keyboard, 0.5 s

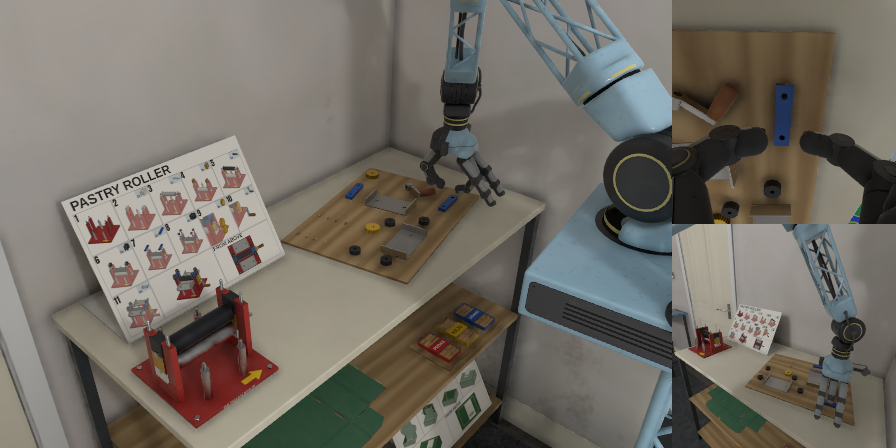R 293 800 1478, 0 100 -1, 84 -1 -54, 29, tips 0 -27 158, 30 125 157, 0 25 160, -30 124 157. Camera 1707, 0 52 85, 100 1 0

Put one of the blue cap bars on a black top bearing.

> d1 f29 x1
